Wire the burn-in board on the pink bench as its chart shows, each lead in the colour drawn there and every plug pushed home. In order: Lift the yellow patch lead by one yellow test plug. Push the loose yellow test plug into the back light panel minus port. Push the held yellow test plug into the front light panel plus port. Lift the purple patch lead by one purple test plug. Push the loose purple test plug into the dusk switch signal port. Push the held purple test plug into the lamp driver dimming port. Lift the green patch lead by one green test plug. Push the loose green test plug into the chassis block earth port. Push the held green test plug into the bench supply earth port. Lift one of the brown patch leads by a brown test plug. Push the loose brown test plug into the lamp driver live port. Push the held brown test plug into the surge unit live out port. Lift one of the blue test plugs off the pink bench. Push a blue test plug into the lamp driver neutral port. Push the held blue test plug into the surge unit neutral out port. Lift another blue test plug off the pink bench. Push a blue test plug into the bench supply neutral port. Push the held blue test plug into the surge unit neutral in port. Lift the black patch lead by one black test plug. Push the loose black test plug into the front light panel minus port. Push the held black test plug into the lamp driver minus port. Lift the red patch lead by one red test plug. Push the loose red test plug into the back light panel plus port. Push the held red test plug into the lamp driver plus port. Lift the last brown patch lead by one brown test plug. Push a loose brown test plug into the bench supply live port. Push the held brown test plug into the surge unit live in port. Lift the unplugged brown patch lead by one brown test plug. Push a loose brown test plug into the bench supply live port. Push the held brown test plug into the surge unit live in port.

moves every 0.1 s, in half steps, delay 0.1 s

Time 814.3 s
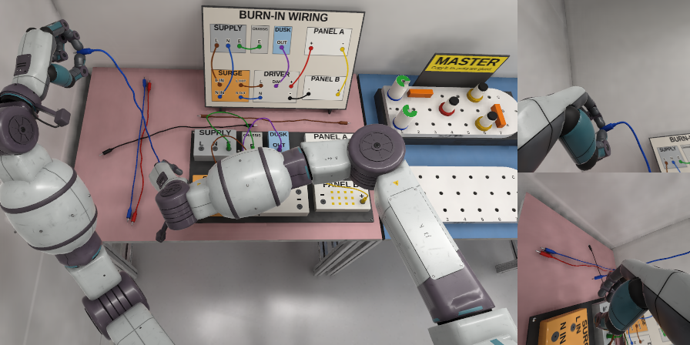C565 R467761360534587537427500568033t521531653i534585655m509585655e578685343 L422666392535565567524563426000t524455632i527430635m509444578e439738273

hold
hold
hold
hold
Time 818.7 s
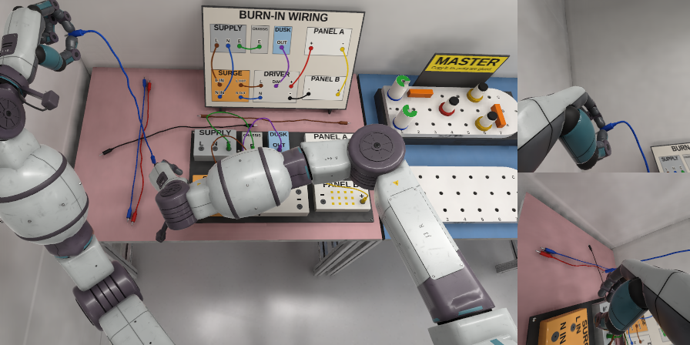C565 R467761360534587537427500568033t521531653i534585655m509585655e578685343 L422654392535565567524563426000t524455633i527430635m509444578e436729277

hold
hold
L500490500e505494508
L500482500
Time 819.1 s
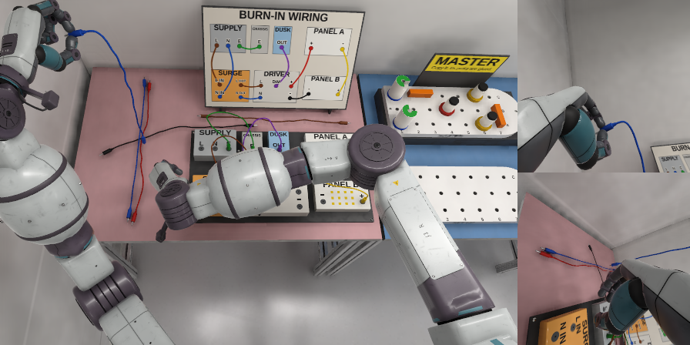C565 R467761360534587537427500568033t521531653i534585655m509585655e578685343 L422654392535565567524563426000t524455633i527430635m509444578e436729277

L502474501
L500476500
L500474500
L498474499
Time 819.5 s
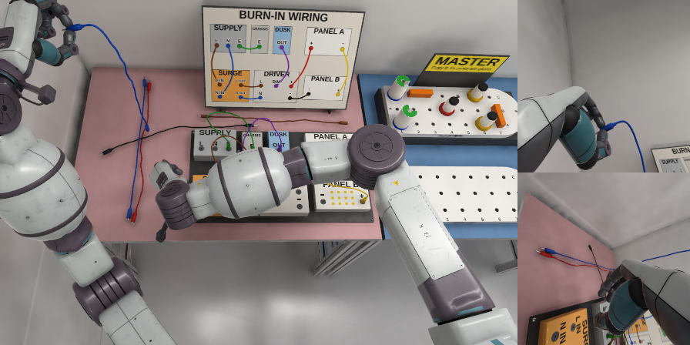C565 R467761360534587537427500568033t521531653i534585655m509585655e578685343 L423650392535565567524563426000t524455633i527430635m509444578e436726279

L500474500
L501474498
L501476498
L500480500
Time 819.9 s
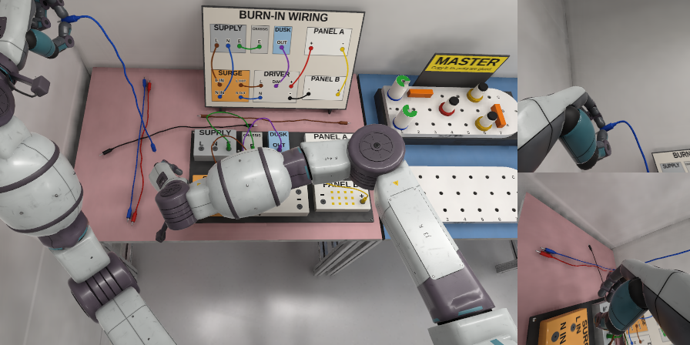C565 R467761360534587537427500568033t521531653i534585655m509585655e578685343 L422644392535565567524563426000t524455633i527430635m509444578e435722281

hold
hold
hold
L500500500
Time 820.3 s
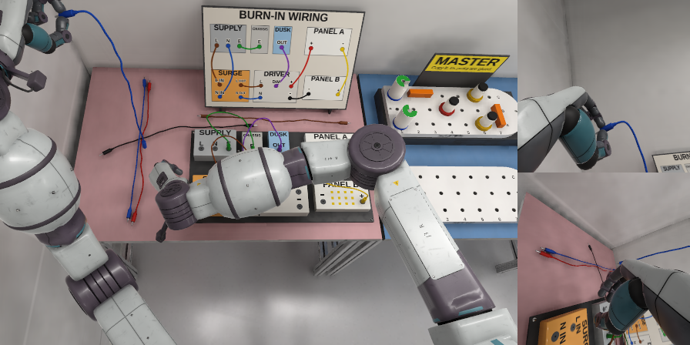C565 R467761360534587537427500568033t521531653i534585655m509585655e578685343 L422642392535565567524563426000t524455633i527430635m509444578e435720281

hold
hold
hold
hold
